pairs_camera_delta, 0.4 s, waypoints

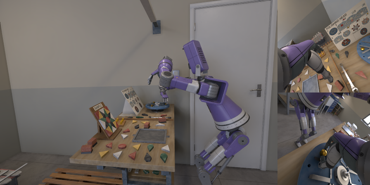R 302 131 1806, 4 99 14, 15 13 -98, 19, tips 17 23 106, 17 70 108, 6 43 74, -10 40 66. L 156 -86 1477, 5 99 15, 98 -2 -21, 96, tips 15 12 123, 21 -106 124, 4 -106 125, -13 -107 122. Base. Camera 480, -5 -99 -15

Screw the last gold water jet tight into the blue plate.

R: position x=+2 y=+0 z=-1 rotation rx=-1.4 ry=-47.9 rz=-7.0 grip=+1 thumb thumb_x=+0 thumb_y=+0 thumb_z=+0 middle middle_x=+0 middle_y=+0 middle_z=+0 ring ring_x=+0 ring_y=+0 ring_z=+0 | L: position x=+0 y=-1 z=+0 | base forward=+0 left=+0 turn_left=+0.0
